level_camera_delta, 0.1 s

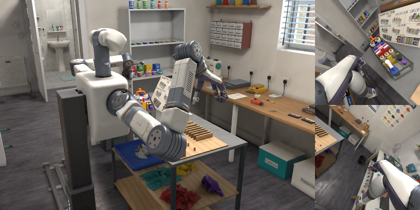R 188 343 1036, 0 100 0, 88 0 48, 96, tips 15 -12 123, 21 106 124, 4 106 125, -13 107 122, -28 104 102. L -200 525 1992, 0 100 1, 13 1 -99, 54, tips 15 0 124, 15 -94 125, 7 -43 75, -10 -40 66, -21 -39 59. Base. Camera 869, 0 33 95, 100 1 0

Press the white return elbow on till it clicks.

R501501500500500500500t500500500 L484493492499500500501t500500500i500500500m500500500r500500500l500500500 B500500500
